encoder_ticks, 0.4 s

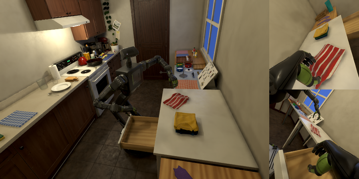R joints -44 34 49 130 105 -81 -64, 219 -314 895, 15 27 -95, 47 83 31, 42, tips 15 18 125, 21 75 126, 4 75 126, -13 76 122, -28 77 109. L joints 86 83 -93 127 77 -40 13, 416 252 961, 12 -10 -99, -80 58 -15, 49, tips 15 -15 125, 21 -79 126, 4 -79 126, -13 -79 122, -28 -81 110. Torso joints 413. Base. Camera 947 -1165 1795, -53 69 -49, 82 55 -11
1546,2439,2608,3529,3246,1122,1323,42,15,18,125,21,75,126,4,75,126,-13,76,122,-28,77,109,3021,2997,995,3496,2920,1596,2196,49,15,-15,125,21,-79,126,4,-79,126,-13,-79,122,-28,-81,110,413,0,0,2048

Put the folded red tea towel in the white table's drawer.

1680,2631,2411,3564,3188,1159,1439,42,15,18,124,22,74,125,4,74,125,-13,76,122,-28,77,109,3002,3031,987,3508,2868,1641,2231,47,15,-15,125,21,-78,125,4,-78,126,-13,-79,122,-28,-80,110,413,0,0,2048
